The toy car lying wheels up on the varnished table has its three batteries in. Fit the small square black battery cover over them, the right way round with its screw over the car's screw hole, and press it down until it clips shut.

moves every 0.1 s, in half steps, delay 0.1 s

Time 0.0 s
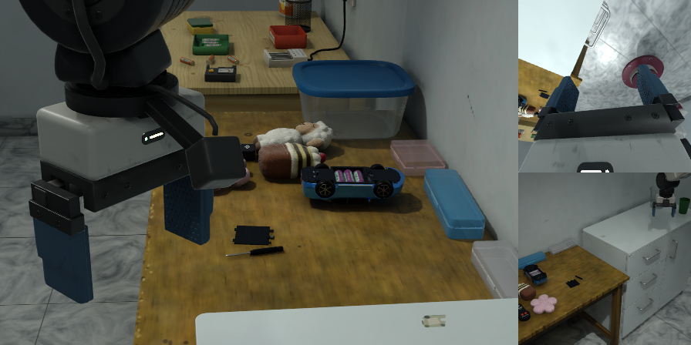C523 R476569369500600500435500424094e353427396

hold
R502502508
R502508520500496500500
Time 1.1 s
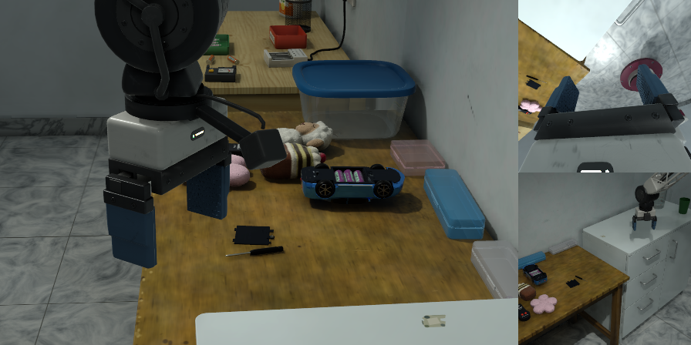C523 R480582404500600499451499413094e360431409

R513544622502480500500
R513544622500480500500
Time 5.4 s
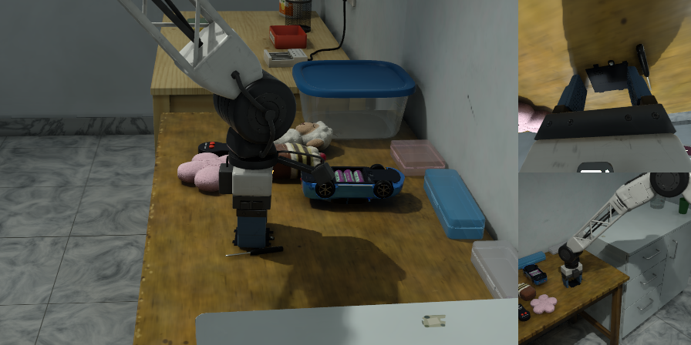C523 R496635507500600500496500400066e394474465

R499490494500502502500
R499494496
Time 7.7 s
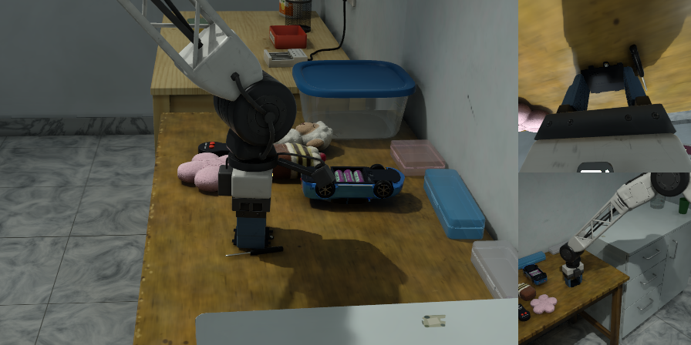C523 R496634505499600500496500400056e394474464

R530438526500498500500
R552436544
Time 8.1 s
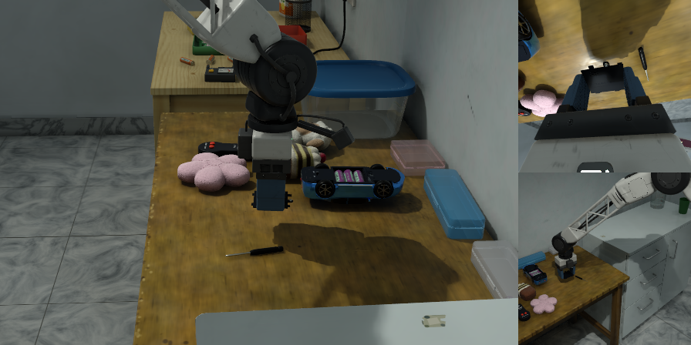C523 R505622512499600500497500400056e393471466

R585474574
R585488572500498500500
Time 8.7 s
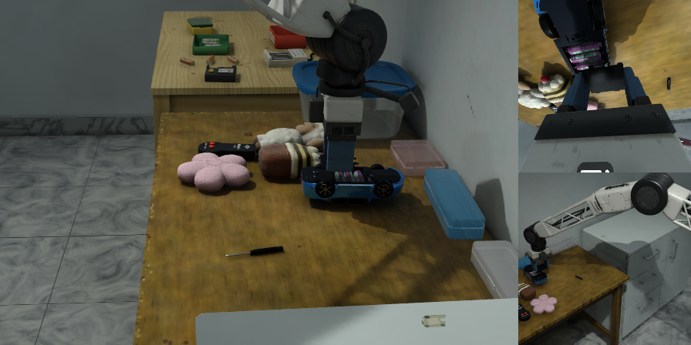C523 R530617534499600500500500400056e404491476

R523510520
R510506508500498500500
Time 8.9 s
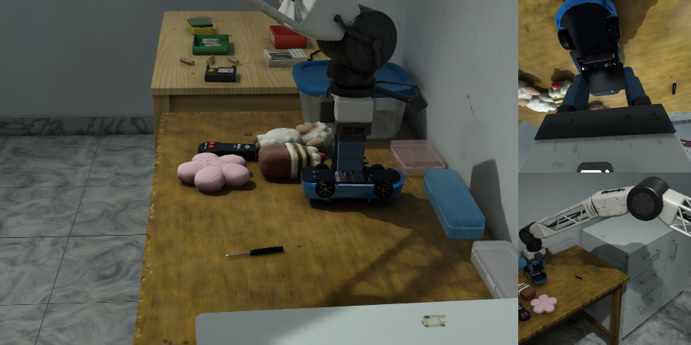C523 R534618537500600500500500400056e407497478

R502504502
hold
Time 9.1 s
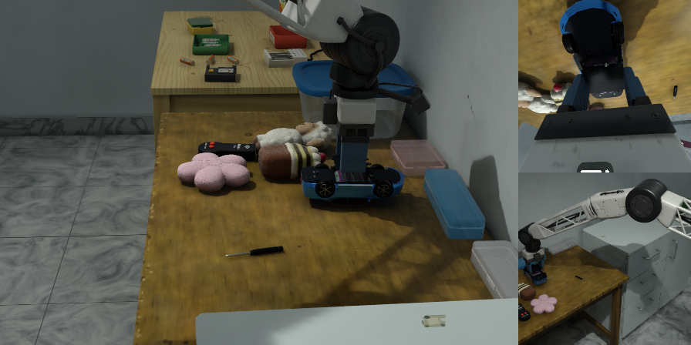C523 R534619538499600500501500400056e408499479

hold
hold
R500506502
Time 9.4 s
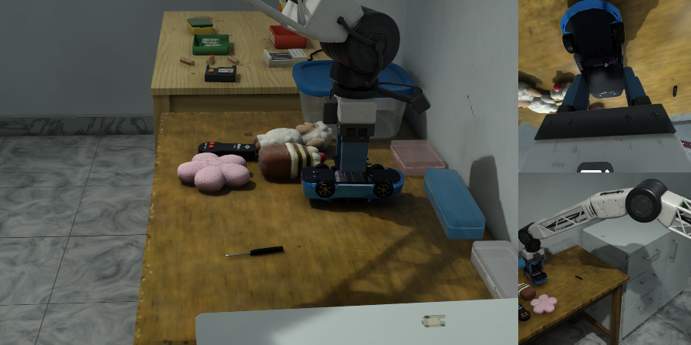C523 R534619538500600500501500400056e408499479

R501512506
R502518508
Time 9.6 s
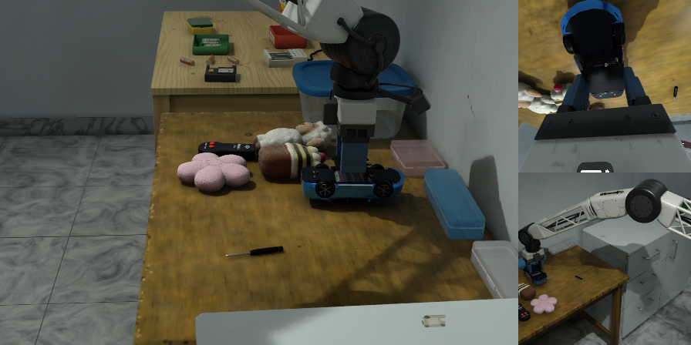C523 R534620538500600500501500400056e408499479

R503518505
R500518502
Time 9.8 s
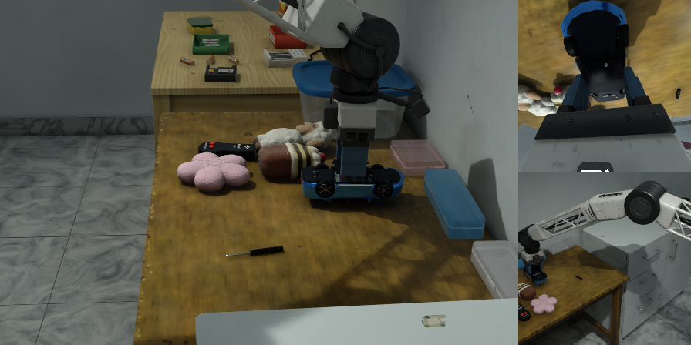C523 R535622539500600500501500400056e408501480

R500514500
R500510500
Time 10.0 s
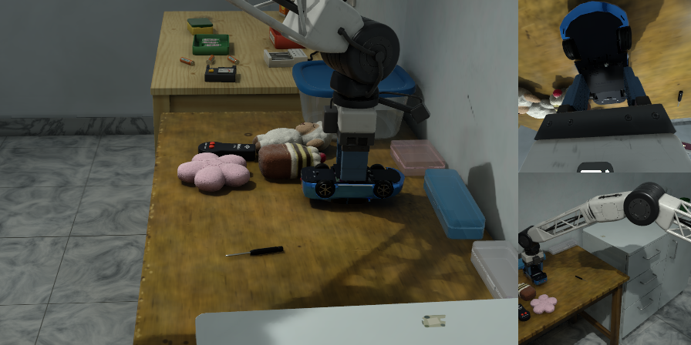C523 R535624539500600500501500400056e409502480

R500508500
hold
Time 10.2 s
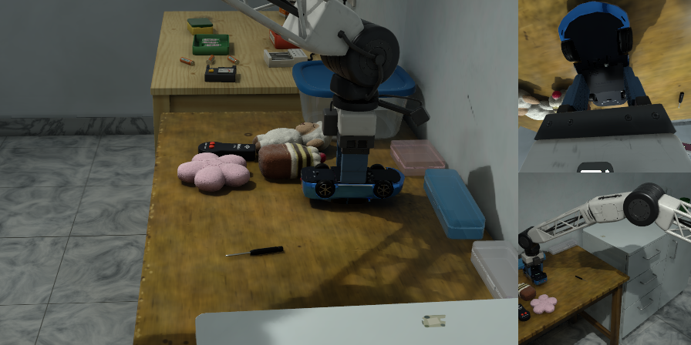C523 R535625539500600500501500400056e409503480

R500502500500500500510
R500502500500500500507
hold
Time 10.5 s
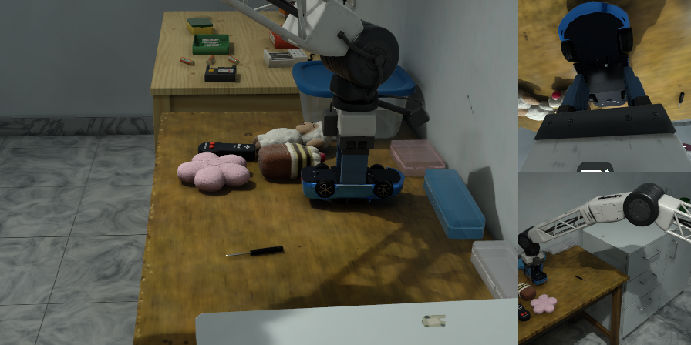C523 R535625539500600500501500400056e409503480

hold
hold
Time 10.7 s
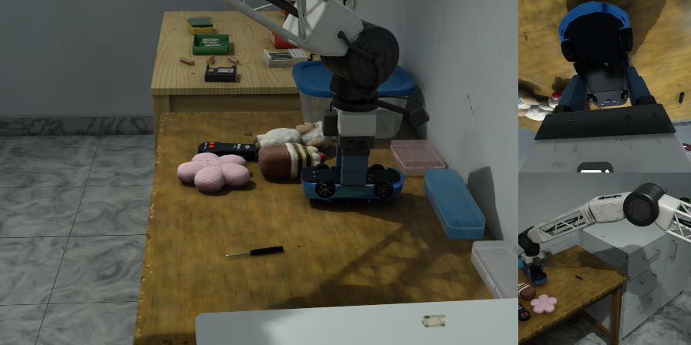C523 R535625539500600500501500400066e409503480

hold
hold
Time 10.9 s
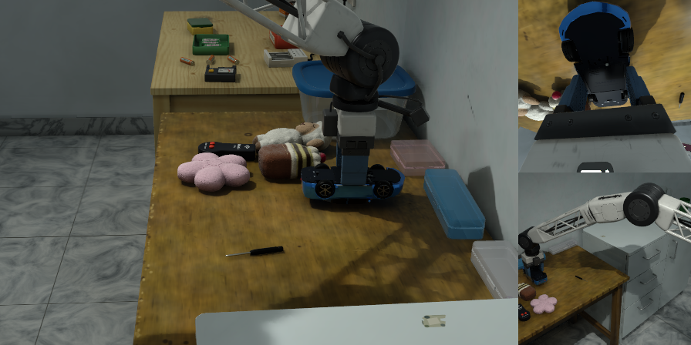C523 R535625539500600500501500400063e409503480

hold
R500500500
R500496500
R500494500500500500465
hold
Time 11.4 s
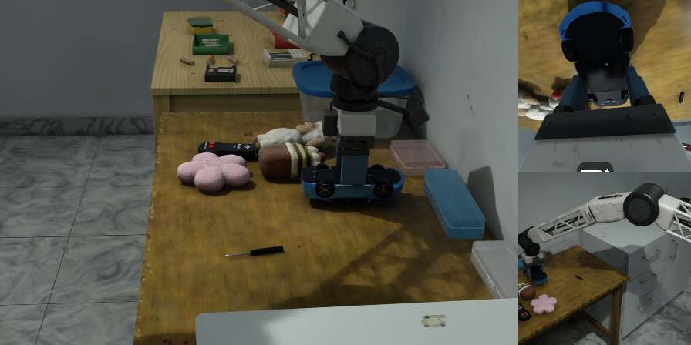C523 R535624539500600500501500400063e409503480

hold
hold
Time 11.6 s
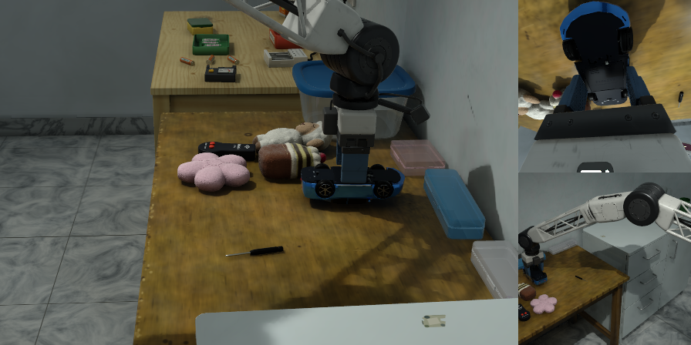C523 R535624539500600500501500400063e409503480

hold
hold
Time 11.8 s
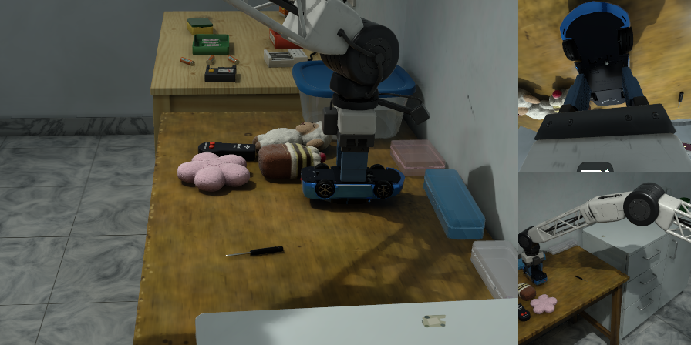C523 R535624539500600500501500400045e409503480

hold
hold
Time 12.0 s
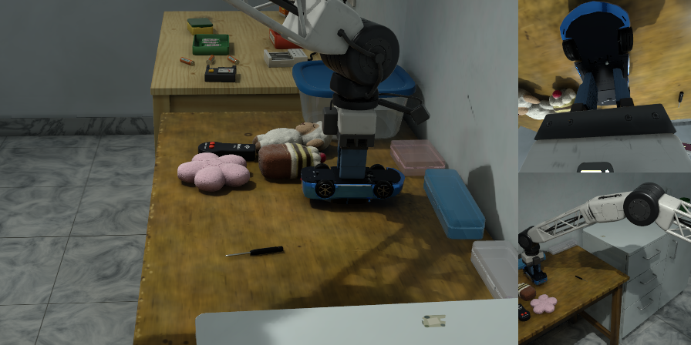C523 R535624539500600500501500400028e409503480

R500502500
R500506500
R500508500
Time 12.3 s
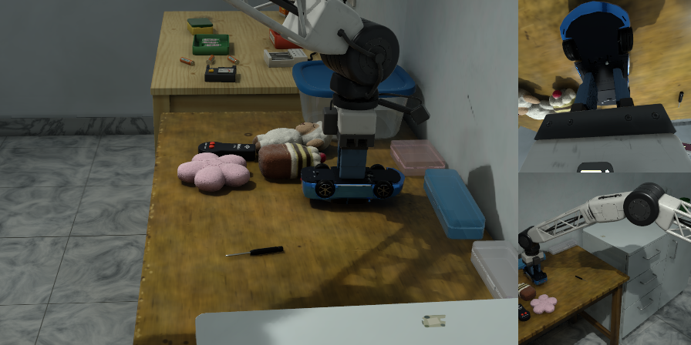C523 R535624539500600500501500400028e409503480

R500508500
R500510500
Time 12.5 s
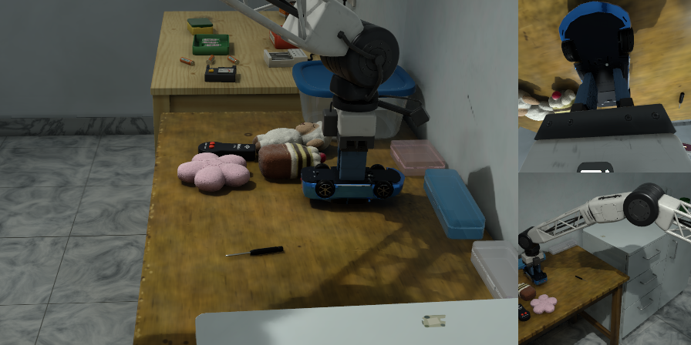C523 R535625539500600500501500400028e409503480

R500512500
R500500500
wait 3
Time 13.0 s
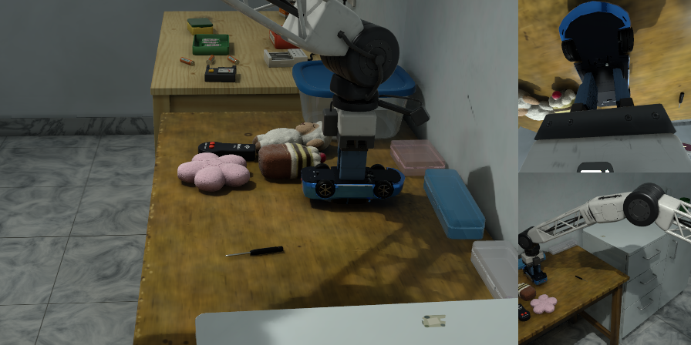C523 R535625539500600500501500400028e409503480

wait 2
R500490500500500500540
R498474500500500500540
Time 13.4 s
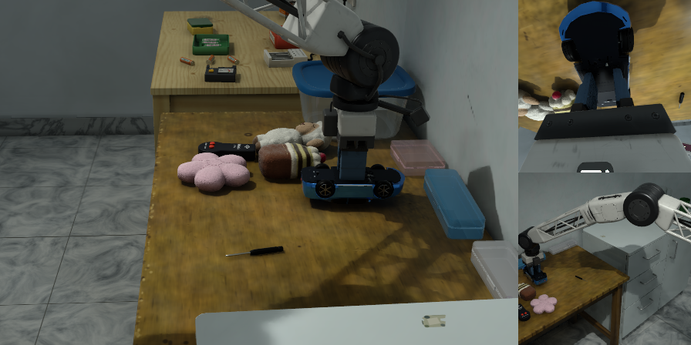C523 R535625539500600500501500400028e409503480

R496450499500500500540
R491434496500500500540
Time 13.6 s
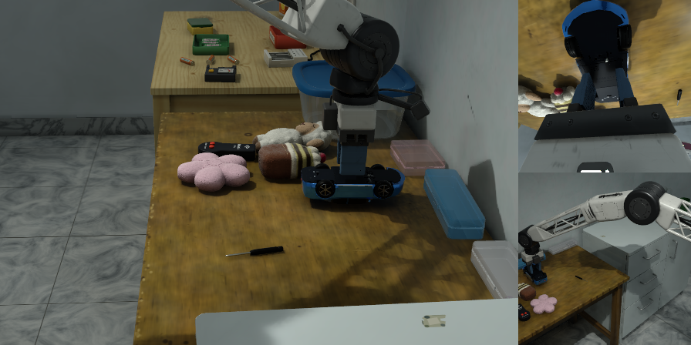C523 R535621539500600500501500400042e408501480

R486430493500500500540
R482438492500500500530
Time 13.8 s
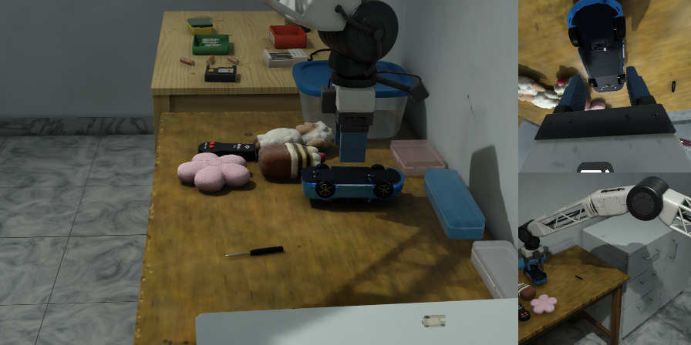C523 R533613539500600500501500400070e406497479

R484456493
R489474496
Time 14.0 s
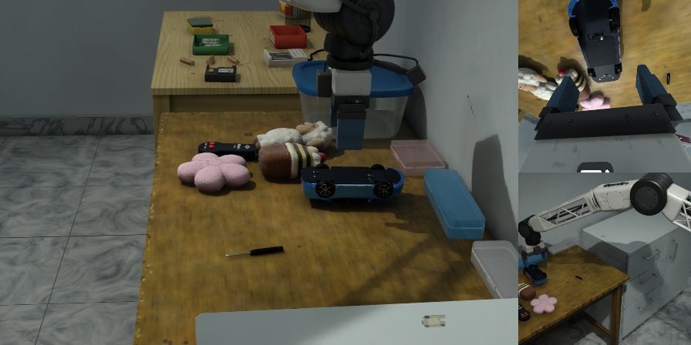C523 R531607538500600500501500400094e404491478

R493490497
hold
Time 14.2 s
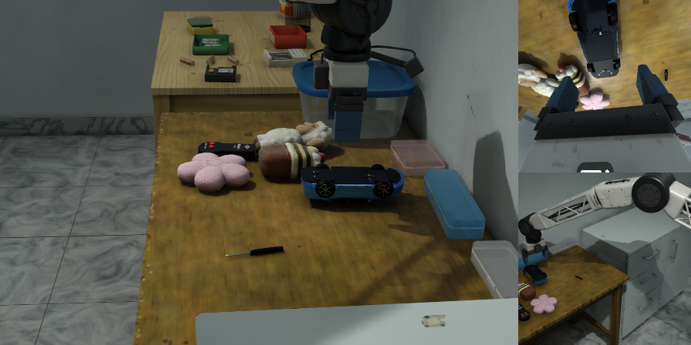C523 R530605537500600500501500400094e402488477

hold
R500500500
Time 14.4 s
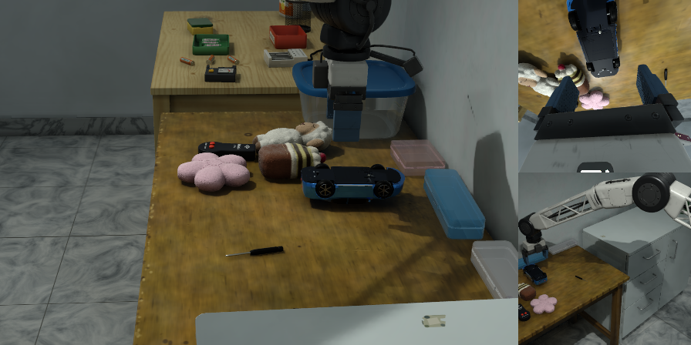C523 R530605537500600500501500400094e402488477

hold
hold
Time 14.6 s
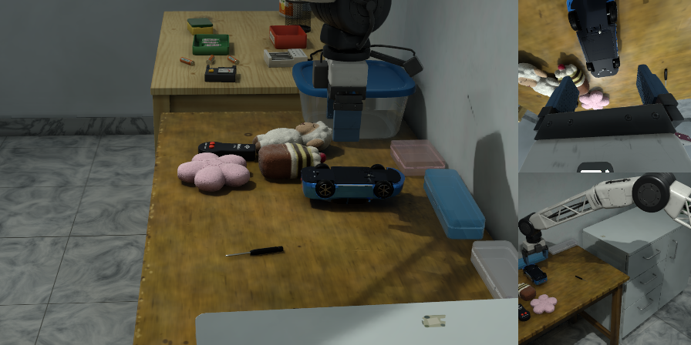C523 R530605537500600500501500400094e402488477

hold
hold
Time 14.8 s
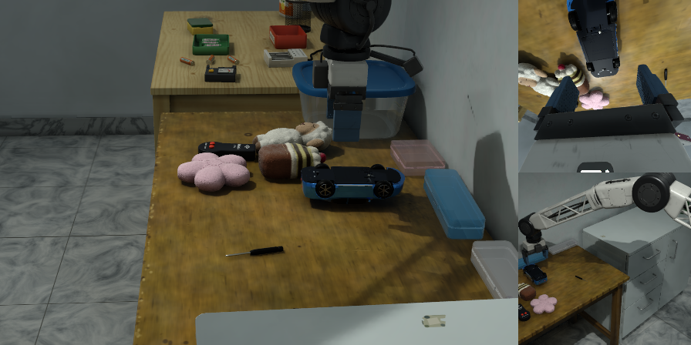C523 R530605537500600500501500400094e402488477

hold
hold
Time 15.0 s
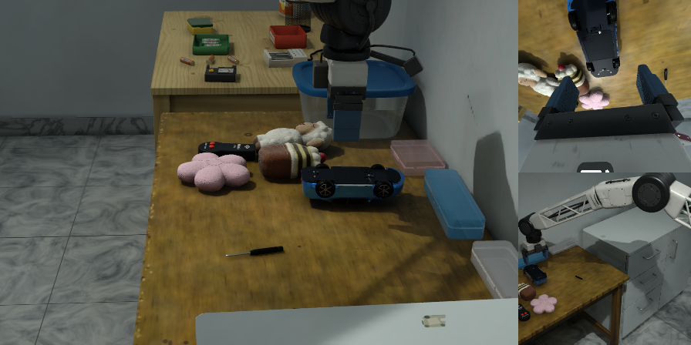C523 R530605537500600500501500400094e402488477

done
